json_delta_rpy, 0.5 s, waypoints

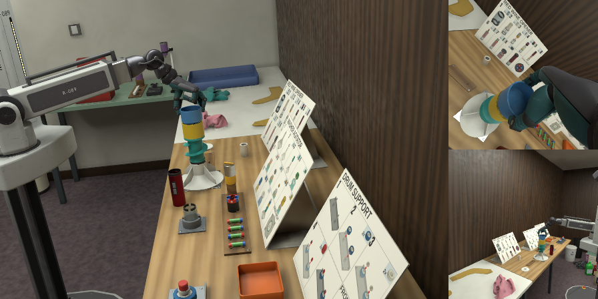R 478 441 1054, 2 -6 -100, 86 52 -1, 74, tips 15 3 122, 24 94 122, 6 91 123, -8 29 64, -17 31 57. Base. Camera 1227 -1079 1555, -36 86 -37, 93 34 -10

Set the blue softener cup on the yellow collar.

{"arm": {"position": {"x": -0.3, "y": -0.3, "z": -7.3}, "grip": 0.64, "thumb": {"thumb_x": -0.4, "thumb_y": 12.6, "thumb_z": -0.5}, "index": {"index_x": -0.5, "index_y": -4.4, "index_z": 0.5}, "middle": {"middle_x": 0.1, "middle_y": -6.4, "middle_z": 0.0}, "ring": {"ring_x": -0.5, "ring_y": 0.2, "ring_z": -1.7}, "little": {"little_x": 0.6, "little_y": 0.1, "little_z": 1.1}}}
